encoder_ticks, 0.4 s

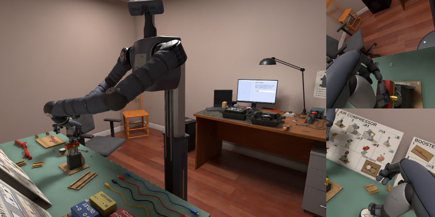R joints 6 60 -38 91 -19 16 89, 498 -280 983, 29 51 -81, 83 29 47, 46, tips 15 16 124, 24 77 126, 7 77 126, -10 40 66, -21 39 60. L joints 59 4 -77 58 95 -81 -92, 468 -64 989, 0 0 -100, 74 67 0, 1, tips 18 -33 106, 19 -56 108, 6 -44 64, -10 -41 58, -22 -41 53. Torso joints 906. Base. Camera 638 977 1383, -54 -81 -23, -83 56 -2
2115,2736,1610,3087,1831,2236,3066,46,15,16,124,24,77,126,7,77,126,-10,40,66,-21,39,60,2716,2091,1176,2703,3133,1130,1006,1,18,-33,106,19,-56,108,6,-44,64,-10,-41,58,-22,-41,53,906,0,0,2048

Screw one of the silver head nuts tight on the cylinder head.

2118,2735,1608,3086,1830,2235,3068,46,15,16,124,24,77,126,7,78,125,-10,40,66,-21,39,60,2716,2086,1176,2695,3132,1129,1003,9,17,-28,107,18,-59,107,6,-44,65,-9,-41,58,-21,-41,53,906,0,0,2048
